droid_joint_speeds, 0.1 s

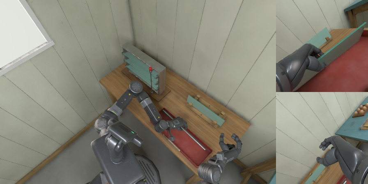R joints 79 61 -37 125 47 -71 127, 552 -225 407, 65 70 -28, 73 -69 -3, 34, tips 15 23 125, 23 72 125, 6 71 125, -10 40 66, -22 39 59. L joints 97 27 -111 116 16 -71 109, 528 10 60, 34 -17 -92, -93 11 -36, 6, tips 17 -33 125, 25 -55 126, 3 -52 125, -11 -49 120, -27 -49 109. Torso joints 188. Base. Camera 105 -272 1260, 22 51 -83, 84 -53 -10

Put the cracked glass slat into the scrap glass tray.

[0.00, 0.00, 0.00, 0.00, 0.00, 0.00, 0.00, 0.65, 0.000, 0.000, 0.000, 0.000, 0.000, 0.000, 0.000, 0.000, 0.000, 0.000, 0.000, 0.000, 0.000, 0.000, 0.000, 0.00, 0.00, 0.00, 0.00, 0.00, 0.00, 0.00, 0.87, -0.010, 0.039, 0.000, -0.018, -0.039, 0.000, 0.001, -0.060, 0.001, 0.000, -0.060, 0.010, -0.010, -0.049, 0.000, 0.000, 0.000, 0.000, 0.00]
